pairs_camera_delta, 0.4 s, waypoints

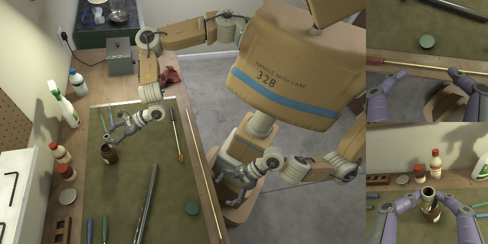R -300 64 848, -86 46 23, -21 -71 67, 17, tips 0 -16 145, 0 18 146. L 158 269 822, -61 62 49, -35 -77 54, 72, tips 0 45 146, 0 -44 146. Camera 918, 5 -58 -81

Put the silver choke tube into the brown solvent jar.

R: position x=-18 y=-1 z=-9 rotation rx=+5.6 ry=-7.8 rz=+4.8 grip=-14 thumb thumb_x=+0 thumb_y=+28 thumb_z=-15 index index_x=+0 index_y=-41 index_z=-25 | L: grip=+1 index index_x=+0 index_y=+0 index_z=+0
